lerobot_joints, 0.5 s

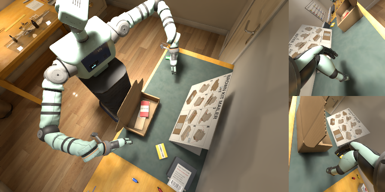R joints 49 60 -25 92 114 -79 -7, 555 -238 969, 7 12 -99, 52 84 14, 50, tips 13 8 104, 18 70 105, 3 71 105. L joints 22 95 -22 119 105 -48 -4, 440 336 940, 10 7 -99, -68 73 -2, 67, tips 13 0 105, 17 -79 105, 3 -79 105. Torso joints 234. Base. Camera 726 -180 1734, -33 26 -91, 73 68 -7
{"right_j1.pos": 49.1, "right_j2.pos": 59.6, "right_j3.pos": -24.9, "right_j4.pos": 92.5, "right_j5.pos": 114.2, "right_j6.pos": -78.9, "right_j7.pos": -7.2, "right_grip.pos": 62, "right_thumb_x.pos": 13.1, "right_thumb_y.pos": 8.0, "right_thumb_z.pos": 104.4, "right_index_x.pos": 17.6, "right_index_y.pos": 70.1, "right_index_z.pos": 105.4, "right_middle_x.pos": 3.4, "right_middle_y.pos": 70.7, "right_middle_z.pos": 105.0, "left_j1.pos": 21.8, "left_j2.pos": 94.7, "left_j3.pos": -22.3, "left_j4.pos": 119.3, "left_j5.pos": 105.5, "left_j6.pos": -47.9, "left_j7.pos": -4.1, "left_grip.pos": 83, "left_thumb_x.pos": 12.9, "left_thumb_y.pos": 0.3, "left_thumb_z.pos": 104.7, "left_index_x.pos": 17.4, "left_index_y.pos": -78.8, "left_index_z.pos": 105.1, "left_middle_x.pos": 2.9, "left_middle_y.pos": -79.2, "left_middle_z.pos": 104.9, "t1.pos": 233.7, "forward.pos": 0.0, "left.pos": 0.0, "turn_left.pos": 0.0}

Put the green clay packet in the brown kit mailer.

{"right_j1.pos": 49.2, "right_j2.pos": 59.6, "right_j3.pos": -25.0, "right_j4.pos": 92.5, "right_j5.pos": 114.1, "right_j6.pos": -78.9, "right_j7.pos": -7.1, "right_grip.pos": 63, "right_thumb_x.pos": 13.2, "right_thumb_y.pos": 7.6, "right_thumb_z.pos": 104.3, "right_index_x.pos": 17.6, "right_index_y.pos": 70.1, "right_index_z.pos": 105.4, "right_middle_x.pos": 3.5, "right_middle_y.pos": 70.2, "right_middle_z.pos": 105.0, "left_j1.pos": 12.3, "left_j2.pos": 120.7, "left_j3.pos": -32.4, "left_j4.pos": 132.1, "left_j5.pos": 55.2, "left_j6.pos": -24.2, "left_j7.pos": 67.1, "left_grip.pos": 83, "left_thumb_x.pos": 13.0, "left_thumb_y.pos": 0.8, "left_thumb_z.pos": 104.7, "left_index_x.pos": 17.3, "left_index_y.pos": -78.7, "left_index_z.pos": 105.2, "left_middle_x.pos": 2.9, "left_middle_y.pos": -79.2, "left_middle_z.pos": 104.9, "t1.pos": 233.7, "forward.pos": 0.0, "left.pos": 0.0, "turn_left.pos": 0.0}
